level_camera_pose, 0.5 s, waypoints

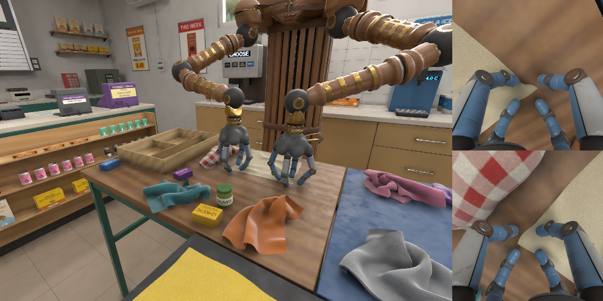R 28 373 804, 0 100 0, 84 0 -54, 54, tips 0 -37 179, 36 -1 178, -1 36 178, -37 0 178. L 230 375 677, 0 100 0, 86 0 -51, 55, tips 0 38 177, 36 0 176, -1 -36 176, -36 0 177. Base. Camera 391, -1 36 93, 100 2 0
R507593451500600500584500446054t500500500i500500500m500500500r500500500 L557594419500600500586500449055t500500500i500500500m500500500r500500500 B500500500

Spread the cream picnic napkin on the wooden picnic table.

R508594451500600500584500446041t500506498i492501498m501493498r510500498 L557594421500600500586500449049t500497500i496499500m500504500r504500500
